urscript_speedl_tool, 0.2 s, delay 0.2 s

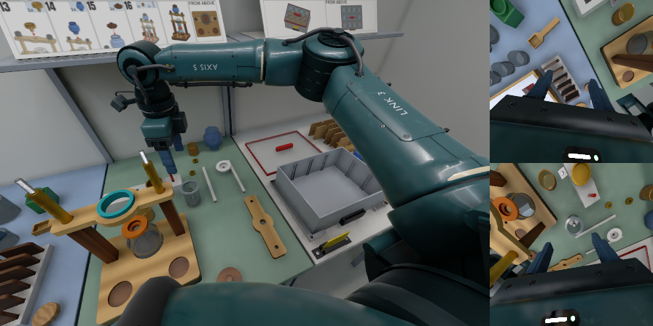R -172 292 344, 0 100 1, -7 -1 100, 74. L -474 308 163, 8 98 19, 94 -1 -35, 68. Base. Head -23 42. Camera 1271, 0 67 74, 100 0 0

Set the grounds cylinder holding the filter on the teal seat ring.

speedl(in_tool([-0.008, 0.003, 0.147, 0.00, 0.00, 0.00]), a=5) # right
rq_move(83) # right
speedl(in_tool([0.000, 0.000, 0.000, 0.00, 0.00, 0.00]), a=5) # left
rq_move(98) # left
set_base([0.000, 0.000, 0.00])
set_head([0.00, 0.00])
